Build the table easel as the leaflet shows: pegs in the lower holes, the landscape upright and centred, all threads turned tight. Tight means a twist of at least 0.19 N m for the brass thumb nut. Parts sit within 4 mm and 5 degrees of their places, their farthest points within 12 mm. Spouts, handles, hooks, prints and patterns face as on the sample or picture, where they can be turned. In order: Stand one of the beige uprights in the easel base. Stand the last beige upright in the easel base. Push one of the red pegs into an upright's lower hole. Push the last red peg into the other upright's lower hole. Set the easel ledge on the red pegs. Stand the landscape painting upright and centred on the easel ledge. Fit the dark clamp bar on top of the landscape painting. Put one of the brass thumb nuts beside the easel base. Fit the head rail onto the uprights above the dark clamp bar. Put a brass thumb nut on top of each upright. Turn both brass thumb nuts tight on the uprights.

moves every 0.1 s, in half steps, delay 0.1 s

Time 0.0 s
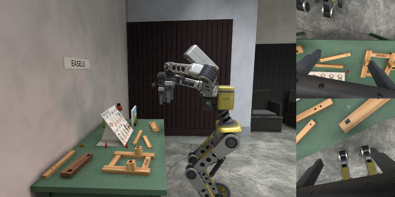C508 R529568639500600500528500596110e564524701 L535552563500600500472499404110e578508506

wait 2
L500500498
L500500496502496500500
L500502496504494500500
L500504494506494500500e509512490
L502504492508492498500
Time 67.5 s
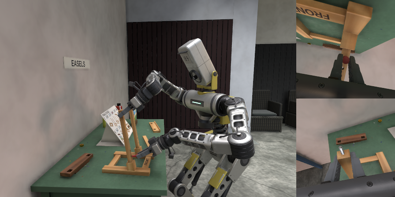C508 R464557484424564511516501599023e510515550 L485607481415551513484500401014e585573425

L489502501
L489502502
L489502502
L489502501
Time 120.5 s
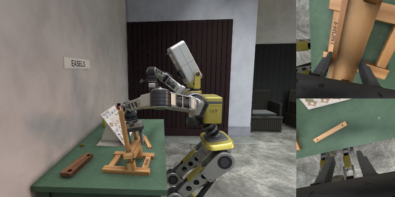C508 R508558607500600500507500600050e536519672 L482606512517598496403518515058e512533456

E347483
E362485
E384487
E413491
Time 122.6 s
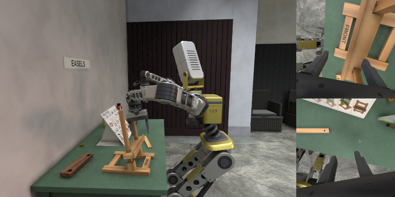C508 R492567643500600500452501588040e547535684 L492586511517599496402517512078e521525452

R456522600502452501500e513516509 L564432511496470502500
R456524600502452501500 L554432524495454504500
R457524598502454501500 L546430535495438504500
R455522597502454501500 L542432542497430505500
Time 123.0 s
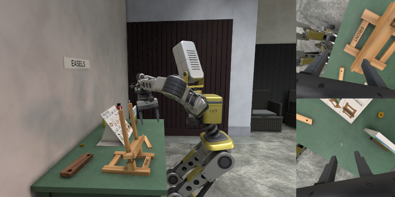C508 R483572665501600500425501566040e549538685 L505571515514599499403513479078e527518450

R454522599502454501500 L533440541497434505500e520450520
R454522599501454503500 L527450535497444505500
R455522597501452503500 L520464525498460503500
R455522595502454501500 L513478513500476500500
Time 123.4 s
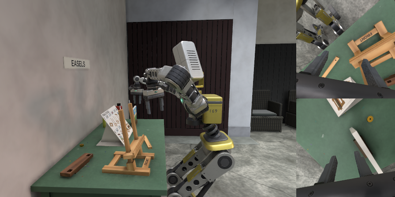C508 R474577687500600499407501536040e543540683 L511560523509600501419508441078e531508454

R457518587502458501500e451492473 L506490506
R462516573502464501500e445490467 L502498501500498500500
R472510553503474502500 L500500500
R482506531503484502500
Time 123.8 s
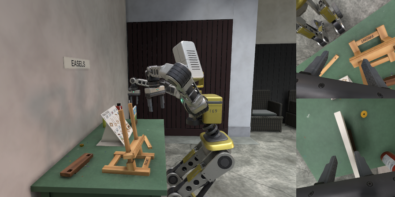C508 R467581703501600500401501510040e532538677 L512558524509600502422508438078e531508455

R490500512
hold
R497498501
hold
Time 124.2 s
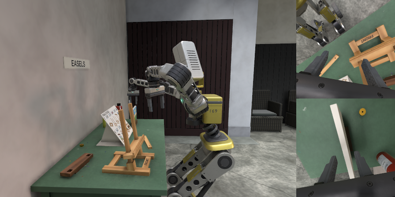C508 R465581705500600500400500507040e530538676 L512558524509600502422508438078e531508455

hold
R498506499
R500512500
R500524500
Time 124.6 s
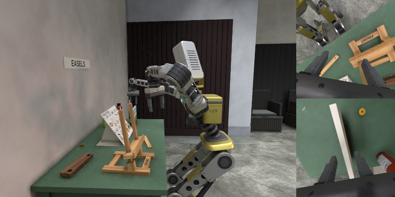C508 R465582705500600501400500507040e531539676 L512558523509600502422509438078e531508455

R501534498
R501544498
R500548500499498502500
R502546501
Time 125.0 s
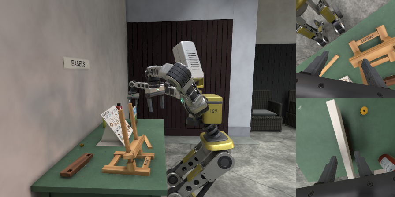C508 R466593705499600500400499507040e532543678 L512558523509600502422509438078e531508455

R502538501
R501526498
R501516498
hold
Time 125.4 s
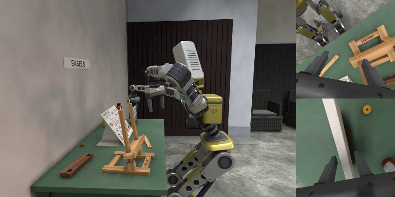C508 R466597705499600500400499507040e534546679 L512558523509600502422509438078e531508455

hold
R500500500498500499460
hold
hold
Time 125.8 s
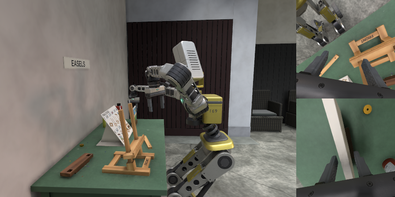C508 R466598705500600499400500507016e533546679 L512558523509600502422509438078e531508455

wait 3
R500498500
R500490500
R500478500
R499460497
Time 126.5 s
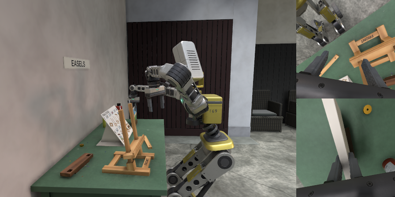C508 R466595705500600499400500507016e533545678 L512558524509600502422509438078e531508455

R502446494502502501500
R507440483500506500500
R515440467498510499500e521474509
R523448443498514499500e538480518
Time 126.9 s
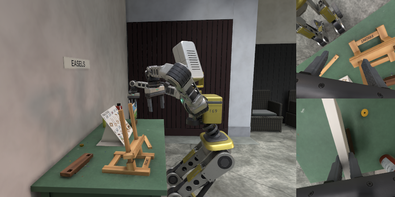C508 R467584701500600499401500511016e535540679 L512558524509600502422509438078e531508455

R531454424498518499500e543488521
R536462413497520498500e540494519
R535466406496518499500e535496516
R535470403496516499500e528496511
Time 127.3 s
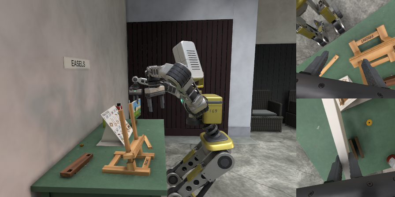C508 R475574680500600498403501526016e544538684 L512558524509600502422509438078e531508455

R536472402494516498500e522496507
R536474402494516498500
R536476402496514499500
R537478400496512499500
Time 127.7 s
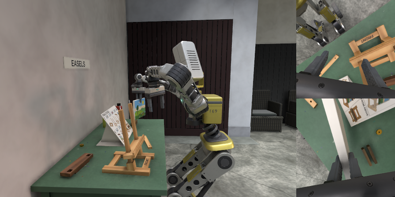C508 R482570661500600495407502536016e548538685 L512558524509600502422509438078e531508455

R537480400494512498500
R537480400494512498500
R537480400496512499500e485482490
R540480399497512498500e483472486
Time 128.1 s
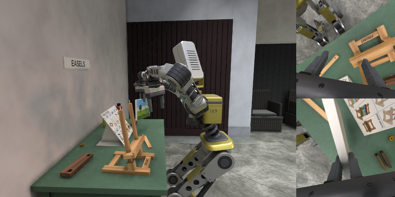C508 R491566640500600492410503544016e546535684 L512558524509600502422509438078e531508455

R543480402498512496500
R544478404498512496500
R546478408499514494500
R545480417500514493500
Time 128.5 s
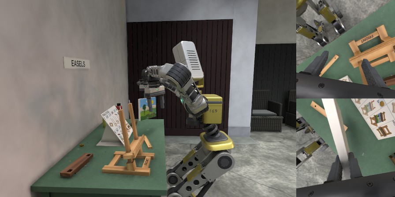C508 R501562620502600492416506553016e540529679 L512558524509600502422508438078e531508455

R540480433502512494500
R528484454501508496500
R517490470501506496500
R509494487
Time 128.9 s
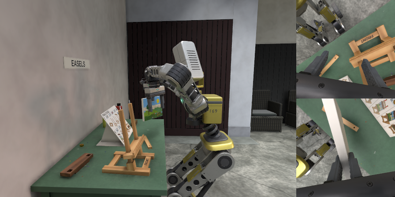C508 R507559609505600493420508559016e536524675 L512558524509600502422508438078e531508455

hold
hold
hold
B499500501
B491500509
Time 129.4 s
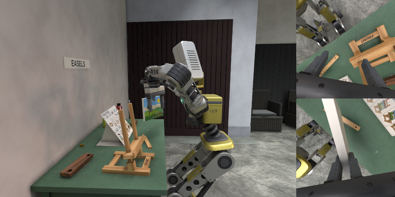C508 R508558608506600493420509559016e535524674 L512558523509600502422509438078e531508455

B479500521
B472499529
B476499525
B488500512
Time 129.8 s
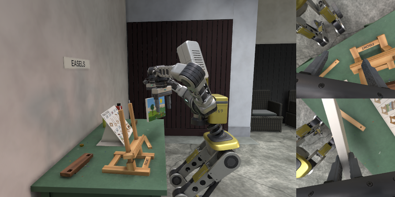C508 R515558602506600493416509554016e537524670 L525558518509600503427508432078e549508451

B498500507
B502500513
B502500524
R500498497 L501500498 B501500534
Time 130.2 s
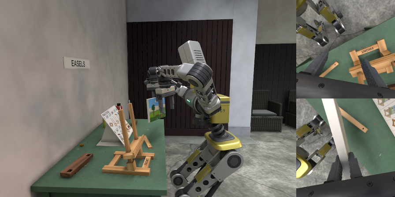C508 R513558599506600493414509550016e533524668 L527558515509600503430508429078e554508449

B500500543
B499500551
L501500499 B499500558
B500500564
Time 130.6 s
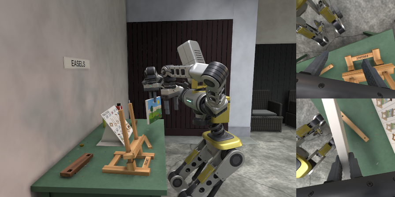C508 R508558587507600494407509536016e517524658 L534558506508600504441509419078e571508445

B500500570
L500500500500498500500 B500500574
B500500577
B500500579
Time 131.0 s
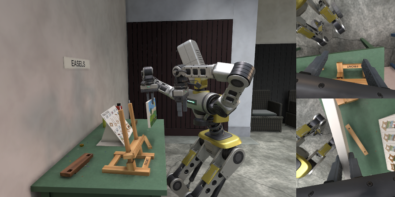C508 R504558567508600496401509515016e497524638 L548558494507600506462509408078e597508443

B500500580
B500500580
B500500578
B500500575
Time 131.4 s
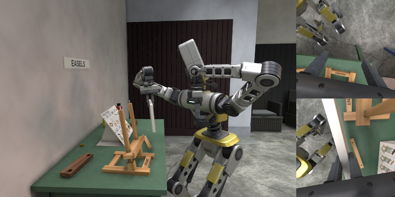C508 R504558545509600498401509490016e481524613 L565558485505600508485509402078e625508448

B500500571
B500500566
B500500560
B500500552
